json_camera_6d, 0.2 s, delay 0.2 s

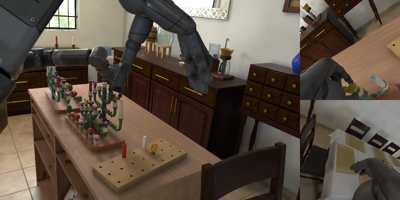R 14 -29 391, -9 94 33, 98 2 19, 96, tips 15 -12 123, 21 106 124, 4 106 125, -13 107 122, -28 104 102. L -162 -10 1239, -13 94 32, -70 14 -70, 10, tips 16 -29 124, 16 -62 125, 7 -45 63, -10 -42 56, -22 -42 51. Base. Camera 637, 8 -94 -34
{"right": {"position": [0.014, -0.029, 0.391], "rotation": [-0.174, -0.343, 0.923, 0.981, 0.022, 0.193], "gripper": 0.096, "thumb": [0.015, -0.012, 0.123], "index": [0.021, 0.106, 0.124], "middle": [0.004, 0.106, 0.125], "ring": [-0.013, 0.107, 0.122], "little": [-0.028, 0.104, 0.102]}, "left": {"position": [-0.162, -0.010, 1.239], "rotation": [0.705, 0.312, -0.637, -0.697, 0.142, -0.703], "gripper": 0.010, "thumb": [0.016, -0.029, 0.124], "index": [0.016, -0.062, 0.125], "middle": [0.007, -0.045, 0.063], "ring": [-0.010, -0.042, 0.056], "little": [-0.022, -0.042, 0.051]}, "base": [0.000, 0.000, 0.000]}

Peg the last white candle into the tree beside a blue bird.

{"right": {"position": [0.013, -0.029, 0.391], "rotation": [-0.174, -0.343, 0.923, 0.981, 0.022, 0.193], "gripper": 0.096, "thumb": [0.015, -0.012, 0.123], "index": [0.021, 0.106, 0.124], "middle": [0.004, 0.106, 0.125], "ring": [-0.013, 0.107, 0.122], "little": [-0.028, 0.104, 0.102]}, "left": {"position": [-0.159, -0.036, 1.228], "rotation": [0.705, 0.312, -0.637, -0.697, 0.143, -0.702], "gripper": 0.015, "thumb": [0.015, -0.026, 0.124], "index": [0.015, -0.068, 0.125], "middle": [0.007, -0.043, 0.070], "ring": [-0.010, -0.041, 0.062], "little": [-0.021, -0.040, 0.056]}, "base": [0.000, 0.000, 0.000]}
